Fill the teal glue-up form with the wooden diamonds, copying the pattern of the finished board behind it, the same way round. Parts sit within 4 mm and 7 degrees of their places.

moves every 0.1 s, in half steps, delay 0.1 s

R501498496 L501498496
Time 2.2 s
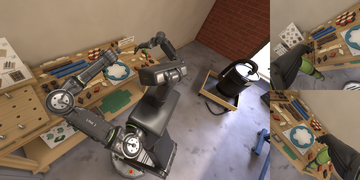C552 R536654460500600500414500552096t515488623i521606624m504606625r487607622l472604602e614654442 L464645390501600500586499448096t515512623i521394624m504394625r487393622l472396602e446604310

Rm500498500
Ri498500500m500481499r500489501l500498501
Ri496500500m500456485r500458494l502476507
Ri495500500m502446462r502437467l506446496
Rm502460457r503451448l507440468
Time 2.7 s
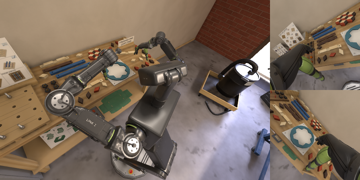C552 R536654460500600500414500552085t515488623i518605624m504571617r487575620l473588608e614654442 L464645390501600499586499448096t515512623i521394624m504394625r487393622l472396602e446604310

Ri498500500m502484470l505463455
Rl501490466
Rm500499494l500500486
Rm500500496r500501495l500501494
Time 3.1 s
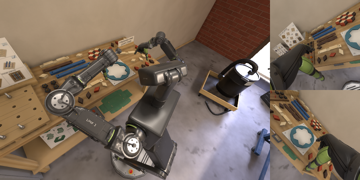C552 R536654460500600500414500552072t515488623i515605624m506544578r490540571l478538564e614654442 L464645390501600499586499448096t515512623i521394624m504394625r487393622l472396602e446604310

Rm500500497
Re491512503
Rr500500499e486520506
R501496498e486520506
